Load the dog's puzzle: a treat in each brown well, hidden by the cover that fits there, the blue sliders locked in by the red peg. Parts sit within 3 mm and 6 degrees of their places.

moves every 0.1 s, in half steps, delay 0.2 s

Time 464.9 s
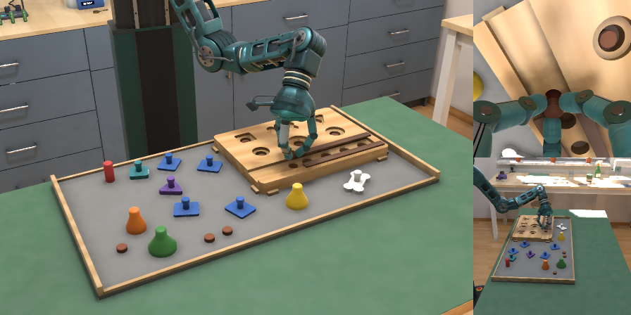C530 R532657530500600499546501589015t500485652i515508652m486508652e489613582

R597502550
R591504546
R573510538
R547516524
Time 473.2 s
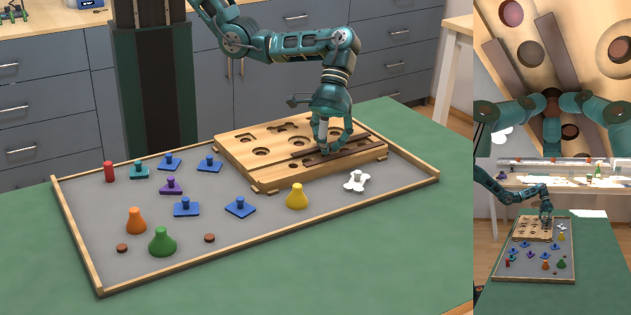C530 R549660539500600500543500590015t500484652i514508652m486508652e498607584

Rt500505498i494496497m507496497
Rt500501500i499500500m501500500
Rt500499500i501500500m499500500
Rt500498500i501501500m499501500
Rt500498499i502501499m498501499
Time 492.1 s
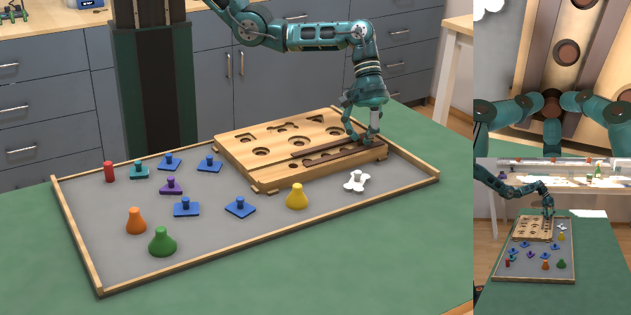C530 R573660551501600500479500598021t500481652i516509653m483510652e506601589

Rt500494501
hold
R498496501501504502500i502501500
R493490498501510502500
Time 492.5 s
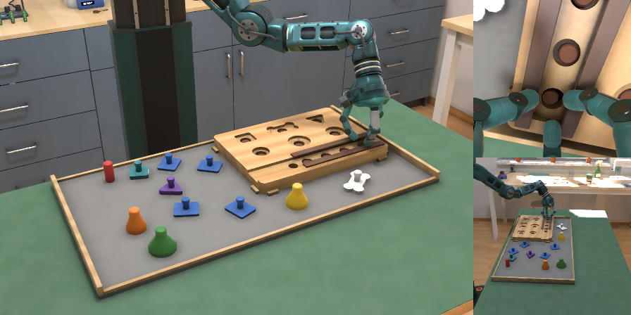C530 R573660551501600500479500598030t500475652i519511652m480511652e506601589

R482484492500518500500t500501500
R469484484500526500500t500502500
R458488479500534500500
R453492476500538500500t500502500
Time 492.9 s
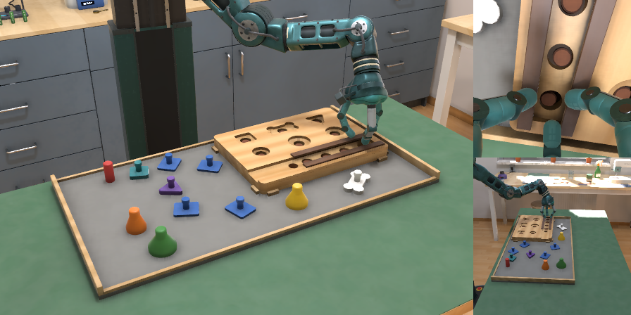C530 R570658549500600500490500600031t500475653i520512652m480511652e505602589

R451496475500538500500
R451498477500538500500
R451498477501538502500
R451498475501538502500
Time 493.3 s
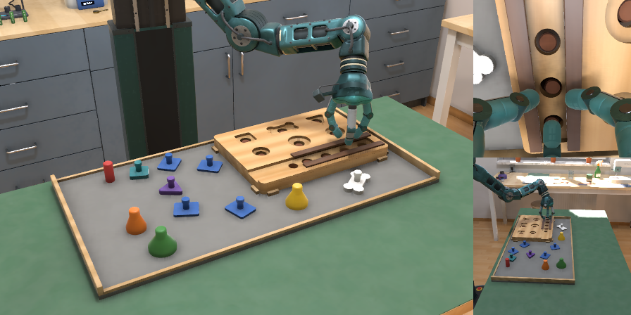C530 R560656545501600500517500598030t500477653i520512652m480511652e502605587

R453496475500538500500
R451496475500540500500
R451498475501540502500
R451500477501538502500
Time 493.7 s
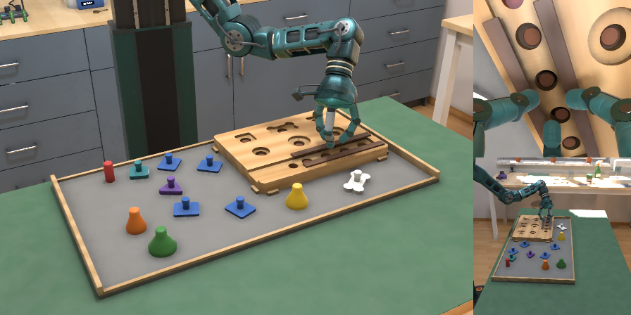C530 R549656539501600500547500588030t500477653i520512652m480511652e498607584

R454502478500536500500
R457504480500534500500
R464508481501530502500
R476512487501522502500
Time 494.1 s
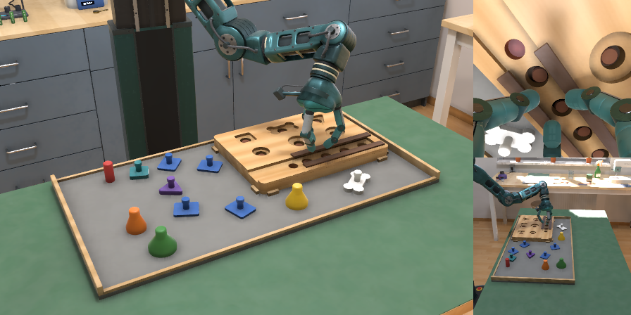C530 R540656535501600500566500575030t500477653i520512652m480511652e495608581

R489510493500514500500
hold
hold
hold
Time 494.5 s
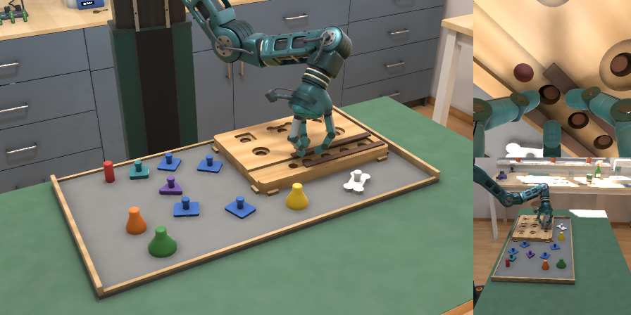C530 R537658533501600500574500567030t500477653i520512652m480511652e494608580

R500500500t500503500i499500501m500500501
Rt500515501i498499503m500500504
Rt500536496i496498507m503498506
Rt500547487i496497507m504497508
Rt500539484i496498505
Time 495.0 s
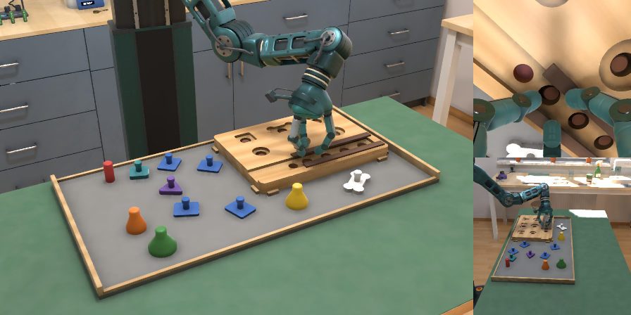C530 R537658533500600500574500567024t500486654i520512655m480512655e494608580

Ri496498502
Ri498499501m500500501
Rt500500499i498499499m500500499
Rt500494504i494496492m504498492
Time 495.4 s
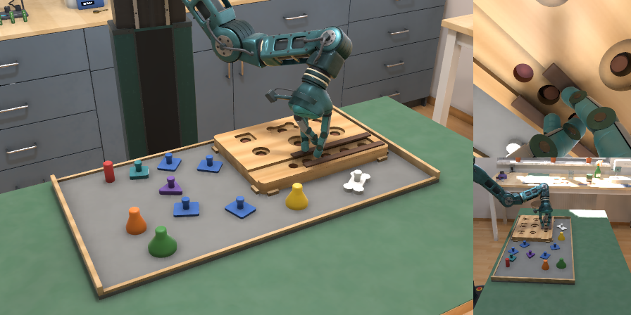C530 R537658533501600500574500567030t500531639i517510661m483510662e494608580

Rt500481511i496498475m505497476
Rt500476512i499500459m500500459
Rt500480509i508505462m495503463
Rt500482509m494503474
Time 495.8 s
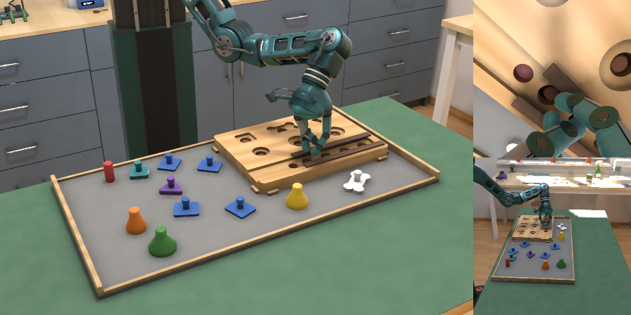C530 R537658533500600500574500567011t500521645i508505645m491505646e494608580

Rt500487507i500500484m500500488
Rt500492503i502501496m497501496
Rm498501497
R500508500
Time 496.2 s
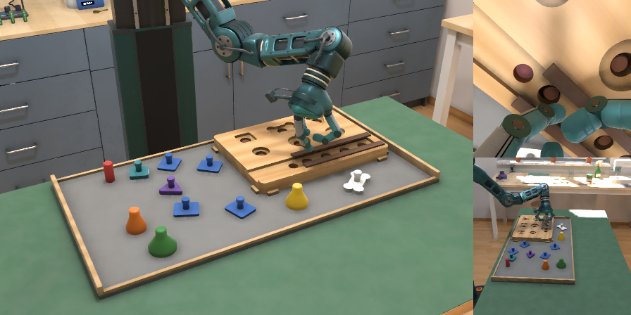C530 R537658533500600500574500567012t500506650i516509613m484509616e494608580

R498522501
R498530501
R498530501
R500522500
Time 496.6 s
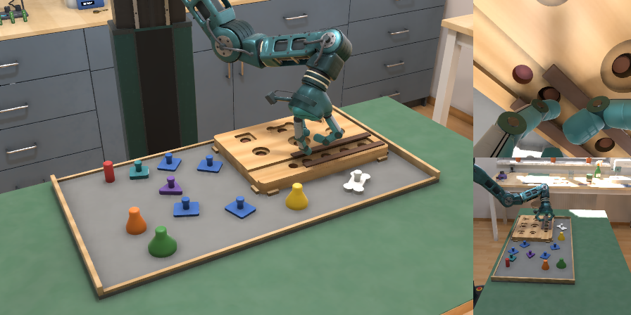C530 R537661533500600500574500567010t500500653i517510613m483510613e494609580

R500514500
R500508500
R499506498
R501506497t500498501
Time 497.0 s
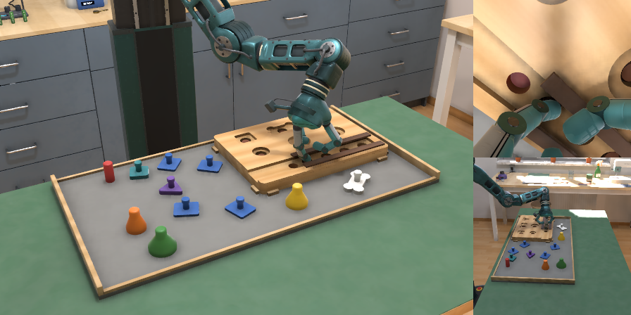C530 R537664533501600500574500567011t500501652i517510613m483510613e494609580

R501506496
R502504495t500497502
R502504495t500496502
R501504496t500495503
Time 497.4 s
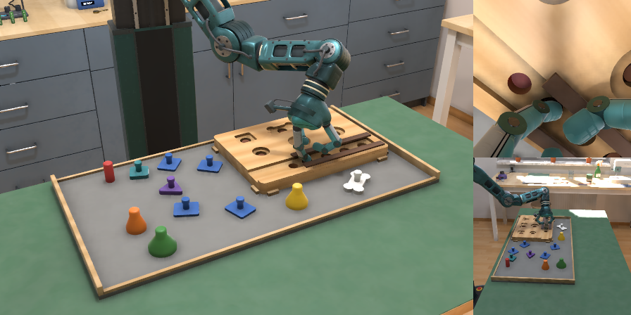C530 R537665533501600500574500567012t500503651i517510613m483510613e494608580

R500504494
R500504494t500494503
R500504494
R500504494t500493503
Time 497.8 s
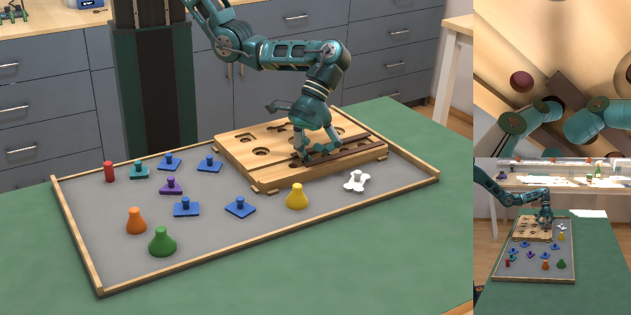C530 R537665532501600500574500567012t500502651i517510613m483510613e494608579

Rt500493504
R499500496
R499492496t500493504
R499480498
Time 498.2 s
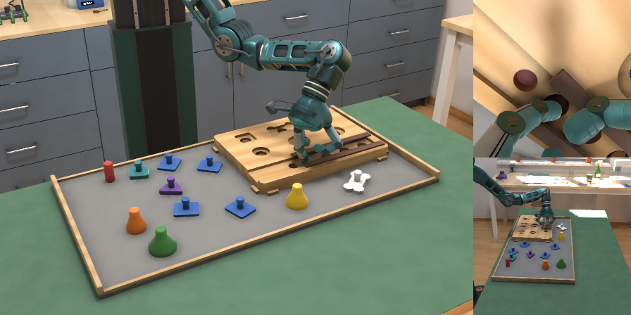C530 R537665531501600500574500567011t500501652i517510613m483510613e494608579

R500466500
R500460500t500502499
R500464500t500505498
R500476500
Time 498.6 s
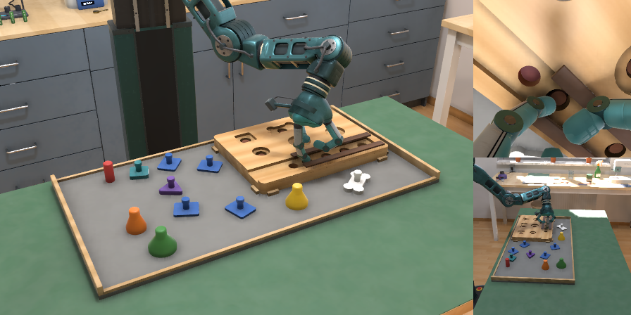C530 R537660531501600500574500567013t500495655i517510613m483510613e494607579

hold
R500498500t500501499
hold
hold
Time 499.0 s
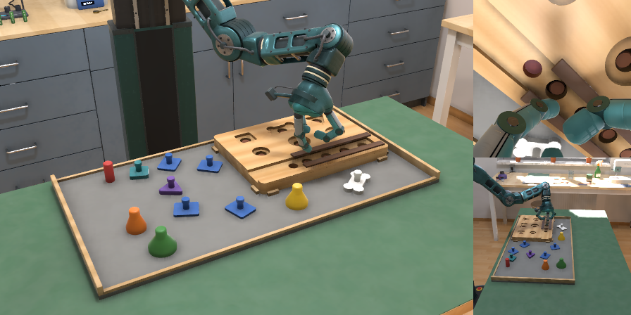C530 R537656531501600500574500567010t500500653i517510613m483510613e495607578

R513494508500498500500
R529486515500494500500
R547478525500492500500
R561474533501490502500
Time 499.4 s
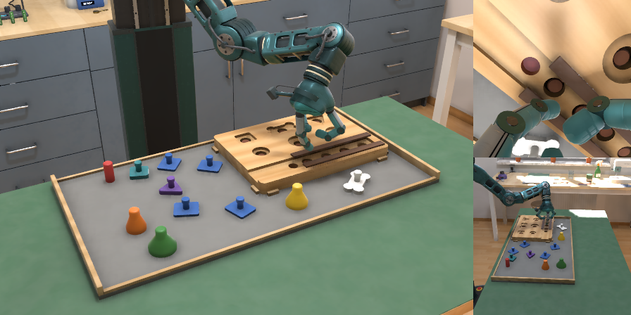C530 R540654532501600500573500569010t500500652i517510613m483510613e496606579

R574468541500488500500
R579464544500486500500
R582464545500486500500
R579464544500486500500
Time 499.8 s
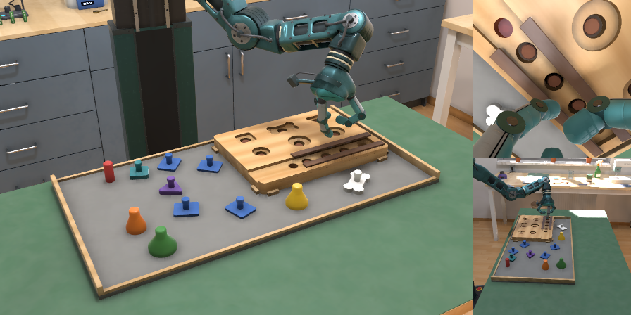C530 R554648540500600500567500574010t500500652i517510613m483510613e506598581

R574466541500486500500
R564470536499488498500
R548478527501492497500
R531486516502494499500
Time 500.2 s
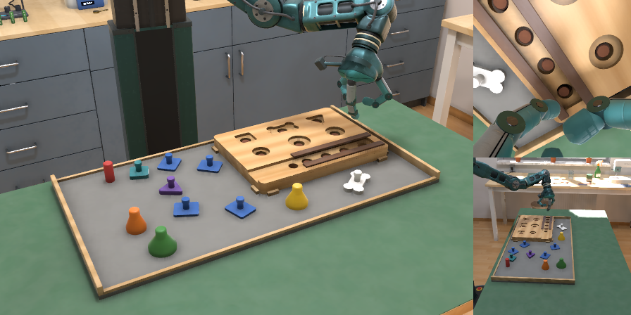C530 R569641549500600499559501580010t500500652i517510613m483510613e517585585

R515492507
hold
R500500500
R500500500
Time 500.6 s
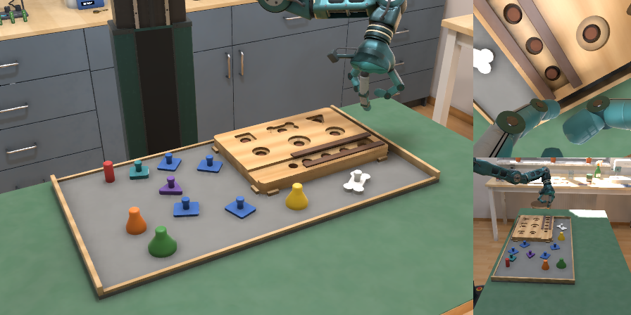C530 R574639551500600500557500582010t500500652i517510613m483510613e521579585

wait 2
R500508500e498512501
R500524500e498528501
R500542500e498542501
R500552500e500548500
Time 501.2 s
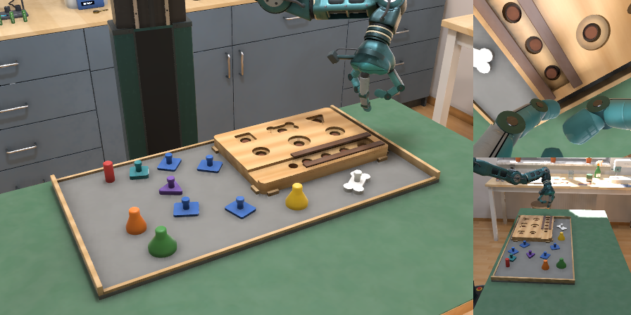C530 R574642551500600500557500582010t500500652i517510613m483510613e521582585

R500558500e500548500
R500554500e500546500
R499548498e500546500
R499540498e500546500
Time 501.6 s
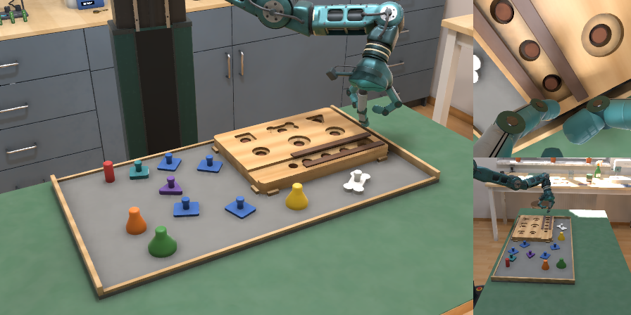C530 R574653551500600500557500582010t500500652i517510613m483510613e521591585

R500532500e498546501
hold
hold
hold
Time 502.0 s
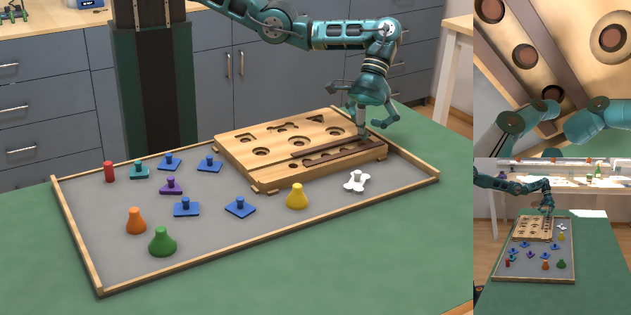C530 R574660551500600500557500582010t500500652i517510613m483510613e521600585

hold
hold
R499512498
R497522499
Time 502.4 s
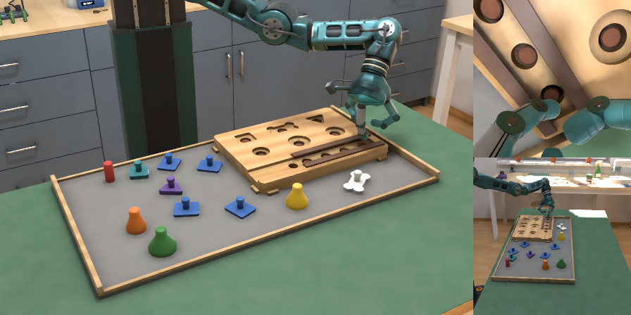C530 R574659551500600500557500582010t500500652i517510613m483510613e521599585

R497526499
R498522501
R500514500
R502510499
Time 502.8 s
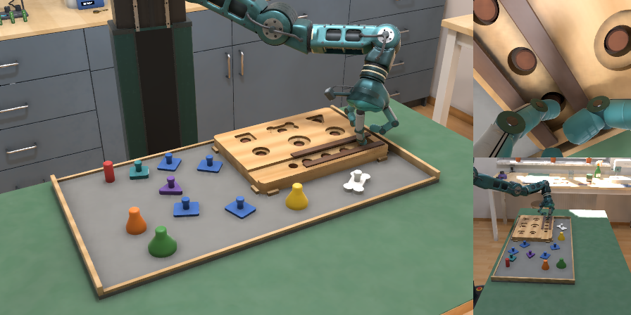C530 R573664551500600500557500582010t500500652i517510613m483510613e521599585

R500506500
hold
R497504503
Rt500498501
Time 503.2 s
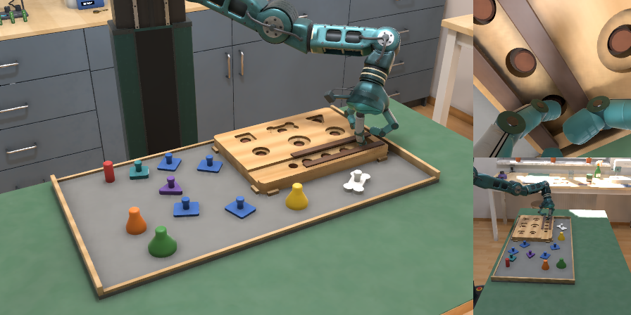C530 R573664551500600500557500582011t500501652i517510613m483510613e521599585

R495504504
Rt500498502
R497504503
R497504503t500497502
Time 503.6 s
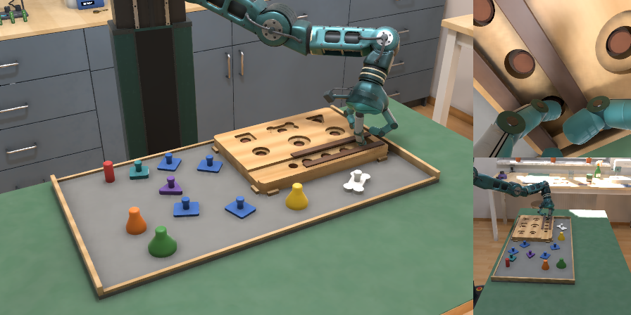C530 R573664551500600500557500582011t500501652i517510613m483510613e520601586

Rt500497502
R494506502t500497502
R494506502
R495504504t500496502
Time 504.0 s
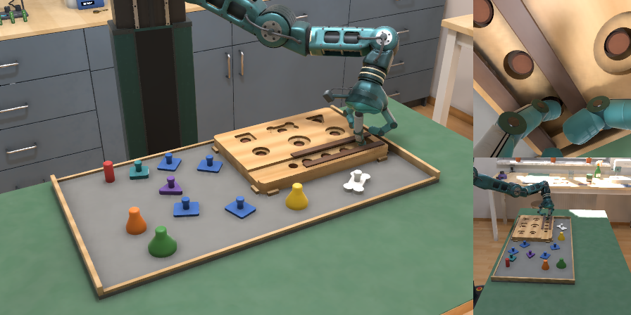C530 R573664551500600500557500582011t500501652i517510613m483510613e520602586

R497498503
R496488501
R498472501
R500460500t500501499
